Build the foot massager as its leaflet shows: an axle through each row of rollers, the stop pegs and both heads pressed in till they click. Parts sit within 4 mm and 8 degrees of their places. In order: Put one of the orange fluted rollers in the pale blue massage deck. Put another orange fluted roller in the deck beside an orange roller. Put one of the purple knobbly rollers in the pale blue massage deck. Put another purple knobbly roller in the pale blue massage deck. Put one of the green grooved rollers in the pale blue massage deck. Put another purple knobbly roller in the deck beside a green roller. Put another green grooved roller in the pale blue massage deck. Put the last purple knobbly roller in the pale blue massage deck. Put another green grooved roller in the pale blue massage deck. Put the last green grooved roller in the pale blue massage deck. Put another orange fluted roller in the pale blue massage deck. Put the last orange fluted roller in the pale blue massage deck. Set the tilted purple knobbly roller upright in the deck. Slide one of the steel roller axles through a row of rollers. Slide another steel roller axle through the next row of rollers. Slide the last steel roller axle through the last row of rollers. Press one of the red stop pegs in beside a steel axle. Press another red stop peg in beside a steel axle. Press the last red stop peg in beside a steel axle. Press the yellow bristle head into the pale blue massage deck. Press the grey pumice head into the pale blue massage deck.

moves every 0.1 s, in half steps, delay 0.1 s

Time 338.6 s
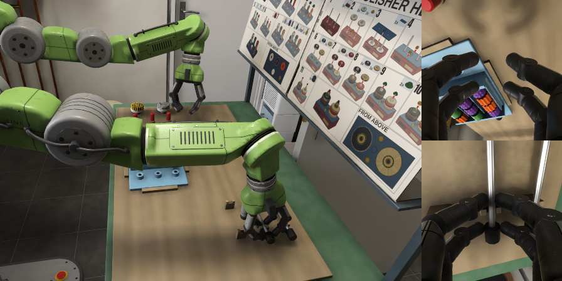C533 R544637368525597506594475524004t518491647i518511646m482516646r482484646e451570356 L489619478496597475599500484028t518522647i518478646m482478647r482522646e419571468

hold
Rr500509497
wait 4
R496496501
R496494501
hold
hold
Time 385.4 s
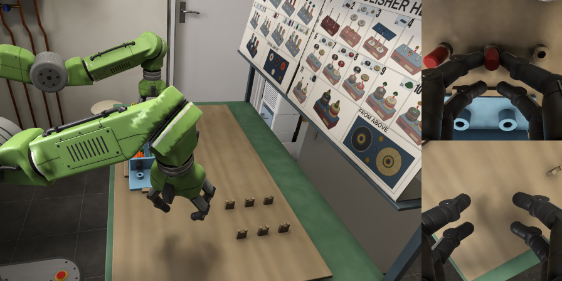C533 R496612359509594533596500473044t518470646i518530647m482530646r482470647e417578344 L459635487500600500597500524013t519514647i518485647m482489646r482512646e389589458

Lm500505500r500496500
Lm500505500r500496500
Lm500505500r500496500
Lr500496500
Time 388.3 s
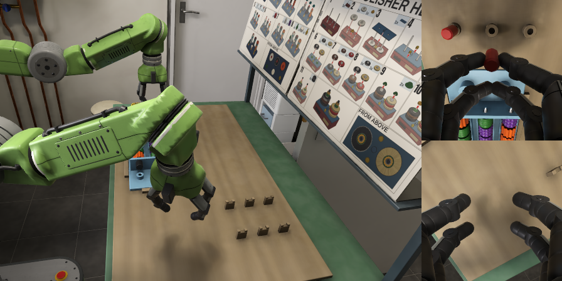C533 R495612359509594533596500473044t518470646i518530647m482530646r482470647e417578344 L461619479500600500597500524011t519513646i518486646m482496646r482506646e390580456

L520490396
L522492394
L520494394
L520494396
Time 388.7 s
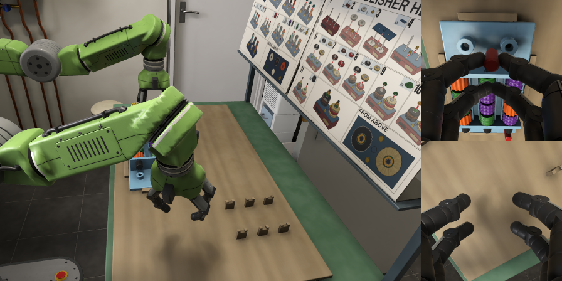C533 R496612359509594533596500473044t518470646i518530647m482530646r482470647e417578344 L465618457500600501597500524011t519513646i518486646m482496646r482506646e392577448

L520494396
L520492396
L520494396
L520492396
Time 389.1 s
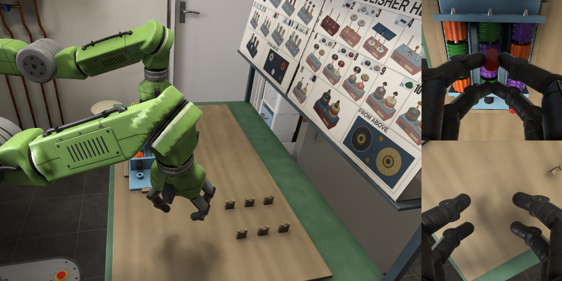C533 R496612359509594533596500473044t518470646i518530647m482530646r482470647e417578344 L470617436499600501597500524011t519513646i518486646m482496646r482506646e396574441

L520492396
L521496398
L518518407
L514540423
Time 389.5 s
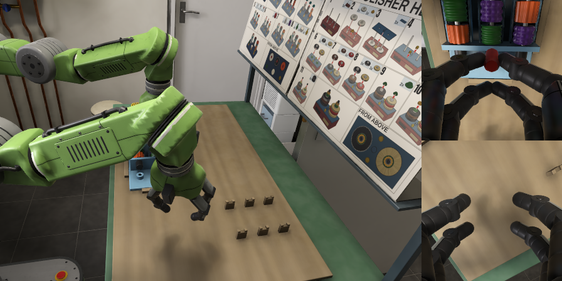C533 R496612358509594533596500473044t518470646i518530647m482530646r482470647e417578344 L475617415499600501597501524011t519513646i518486646m482496646r482506646e401571432

L506556455
L500556486
L496538503
L497514504
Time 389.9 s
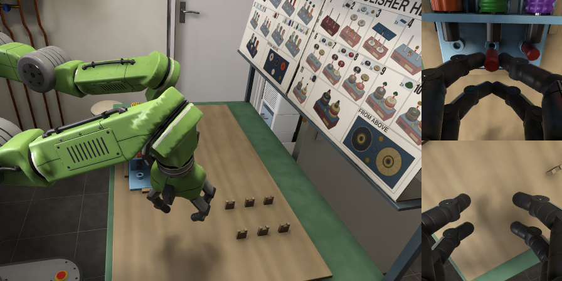C533 R496612358509594533596500473044t518470646i518530647m482530646r482470647e417578344 L476628409499600500597501524011t519513646i518486646m482496646r482506646e402576430

hold
hold
L498502500
L498506502500498500500t500490496i500516494m500515493r500486493
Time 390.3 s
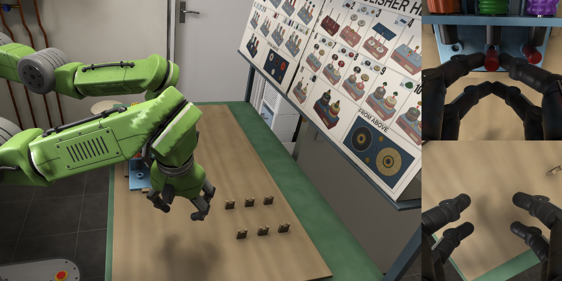C533 R496612358509594533596500473044t518470646i518530647m482530646r482470647e417578344 L476628409500600500597500524011t519513646i518486646m482496646r482506646e402576430

L498512502i500515494m500514493
L498512502t500491496i500514494r500487494
L498512500m500513493
L498512500t500491497m500513494
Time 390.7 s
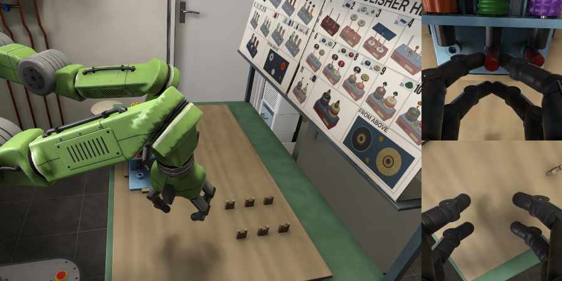C533 R496612358509594533596500473044t518470646i518530647m482530646r482470647e417578344 L476631409500600500597500525011t519513646i518486646m482495646r482506646e402578430

L496510501i500513495
L496508503r500488494
hold
hold
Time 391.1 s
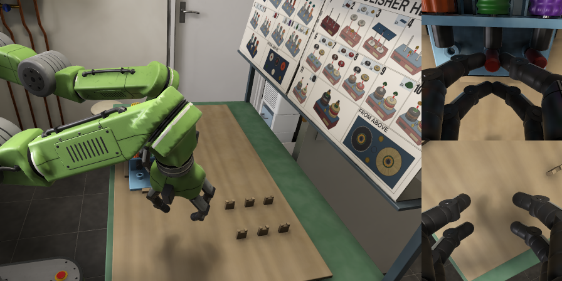C533 R495612358510594533596500473044t518470646i518530647m482530646r482470647e417578344 L476632409500600500597500525011t519513646i518487646m482495646r482506646e402578430

hold
L496506503t500489495i500515494m500516492r500485493
L496510501t500482491i500525488m500525485r500476486
L496514501t500478489i500529484m500529481r500471482
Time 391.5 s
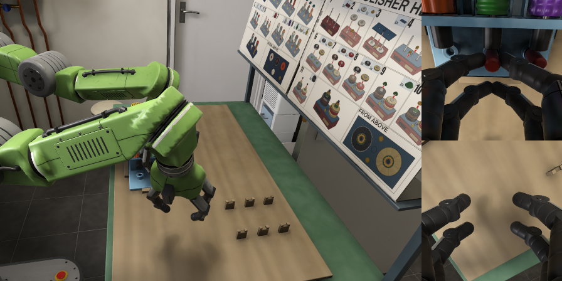C533 R495612358509594533596500473044t518470646i518530647m482530646r482470647e417578344 L476632409500600500597500525010t519513646i518487646m482496646r482506646e402578430

L496516503i500530484m500529481
L496518503
L496520503
L494522503
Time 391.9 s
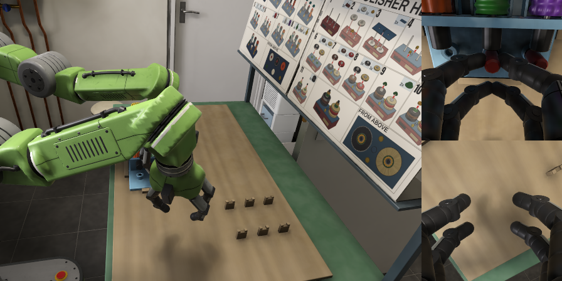C533 R495611358510594533596500473044t518470646i518530647m482530646r482470647e417578344 L476633409500600501597500525009t519512646i518487645m482496646r482506645e402579430

L496520503
hold
hold
hold
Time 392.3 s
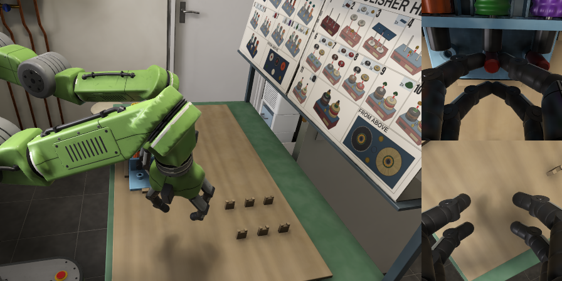C533 R495611358510594533596500473044t518470646i518530647m482530646r482470647e417578344 L476634409500600501597500525009t519512645i518487645m482496646r482506645e402579430

L496506503
L496496503t500484493i500523490m500523487r500478488
L496496503t500494497i500508497m500508496r500492496
Lt500501500i500500499m500499500r500501500
Li500499500m500499500r500501500
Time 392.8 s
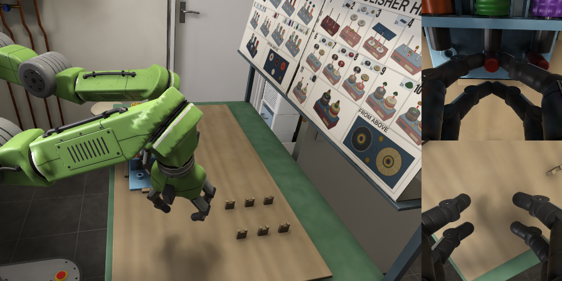C533 R496612358509594533596500473044t518470646i518530647m482530646r482470647e417578344 L476633409499600500597500525011t519513646i518486646m482495646r482507646e402579430

Lt500502500i500499500m500499500r500501500
L496498501t500502500i500499500m500498500r500502500
Lt500504500i500496500m500494500r500506500
Lt500505500i500495500m500489500r500509500
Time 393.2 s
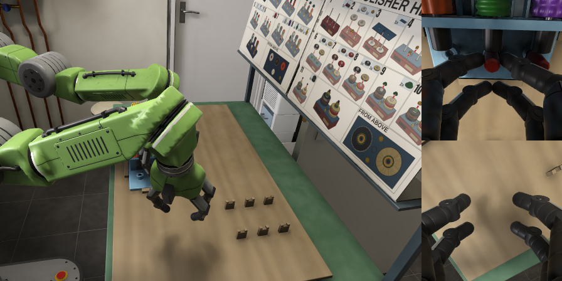C533 R496612358509594533596500473044t518470646i518530647m482530646r482470647e417578344 L476633409500600500597500525016t519516646i518484646m482493646r482509646e402579430

Li500497500m500490500
Lt500501500i500500501
Lt500499501r500503501
Lm500498500
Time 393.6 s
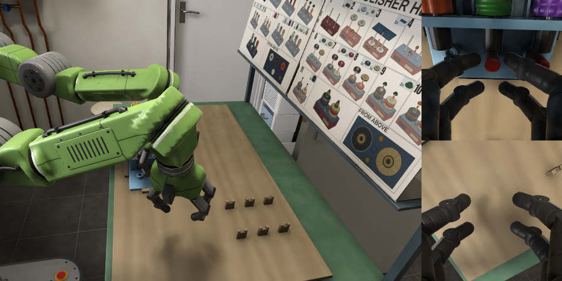C533 R496612358509594533596500473044t518470646i518530647m482530646r482470647e417578344 L476633409500600500597500525022t519519646i518481646m482483646r482517646e402579430

L498492502
L498470502
L495448507
L482444535
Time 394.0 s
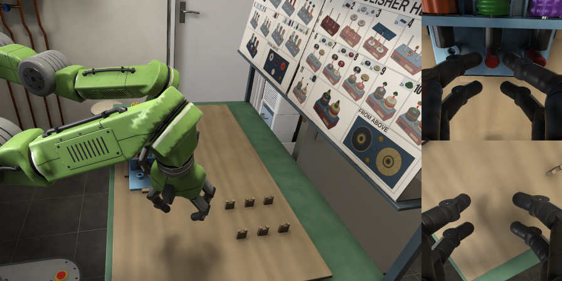C533 R496612358509594533596500473044t518470646i518530647m482530646r482470647e417578344 L476628410500600500597500525021t519519647i518482647m482482646r482518647e402576430

L469456567t499502500i500498500m500498501r500502500
L458474592t499503500i500496500m500497501r500504500
L455492603m500497500
L454502605
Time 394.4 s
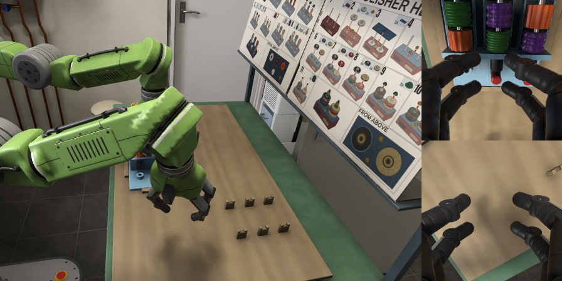C533 R496612358509594533596500473044t518470646i518530647m482530646r482470647e417578344 L470622423500600500597500525025t518521647i518480647m482480647r482521647e396576435

L454504605
L453502603
L453502603
L453502603
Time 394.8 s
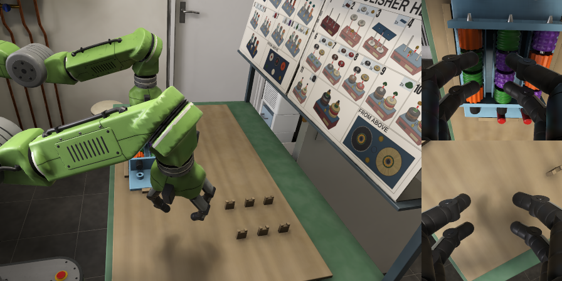C533 R496612358509594533596500473044t518470646i518530647m482530646r482470647e417578344 L460623446500600499597500525028t518522647i518478647m482478646r482522647e385579444

L453504603
L453504603
L453502603
L455502601
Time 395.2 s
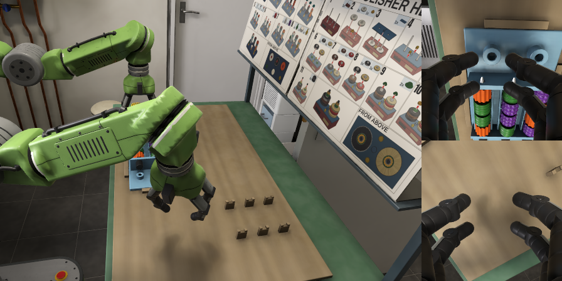C533 R495612359509594533596500473044t518470646i518530647m482530646r482470647e417578344 L451623467500600499597500525028t518522647i518478647m482478646r482522647e378581450

L458504594
L467510571
L478514545
L489510520
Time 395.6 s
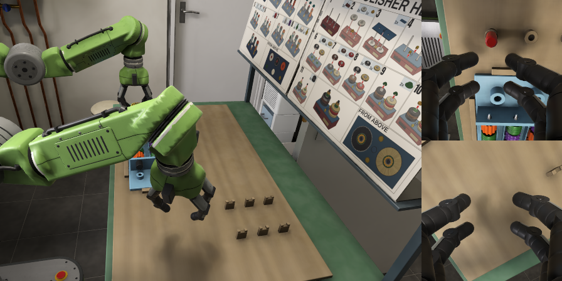C533 R495612359509594533596500473044t518470646i518530647m482530646r482470647e417578344 L444625483500600499597500525028t518522647i518478647m482478646r482522647e376583454

hold
hold
hold
L500508498
